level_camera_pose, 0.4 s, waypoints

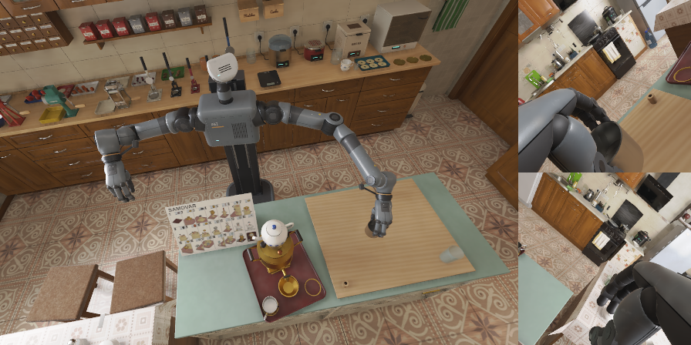R -564 753 492, 4 98 -18, 22 -18 -96, 28, tips 17 25 123, 26 69 125, 6 69 124, -13 40 67. L 441 1039 445, -3 98 -21, 9 21 97, 60, tips 16 -8 124, 27 -84 125, 6 -84 124, -14 -43 56. Base. Camera 1238, -6 80 60, 100 8 0
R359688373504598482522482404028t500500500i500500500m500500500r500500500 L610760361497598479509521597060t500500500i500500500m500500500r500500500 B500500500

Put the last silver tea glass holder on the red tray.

R359688373504598482522482404027i500499500r500500499 L610759361498598479508521597045t501481498i499510499m500509498 B500500375
